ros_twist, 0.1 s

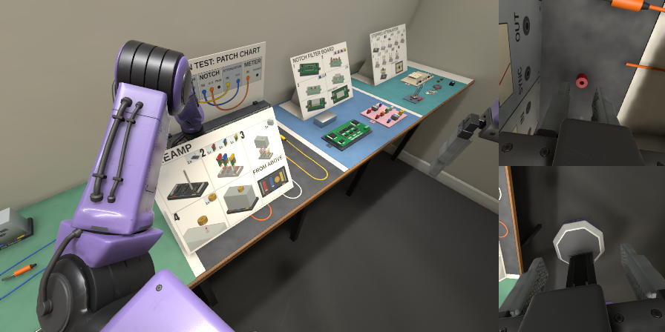R 477 -107 385, 0 0 -100, 0 -100 0, 94. L 469 532 60, 0 0 -100, -30 -95 0, 31. Base. Head 36 46. Camera 115 47 623, 56 41 -72, 59 -81 0

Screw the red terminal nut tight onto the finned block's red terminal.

right_twist: {linear: {x: 0.000, y: 0.000, z: 0.000}, angular: {x: 0.00, y: 0.00, z: 0.00}}
right_gripper: {position: 0.094}
left_twist: {linear: {x: 0.003, y: 0.001, z: -0.081}, angular: {x: 0.00, y: 0.00, z: 0.00}}
left_gripper: {position: 0.031}
cmd_vel: {linear: {x: 0.000, y: 0.000}, angular: {z: 0.00}}
head: {pan: 0.00, tilt: 0.00}
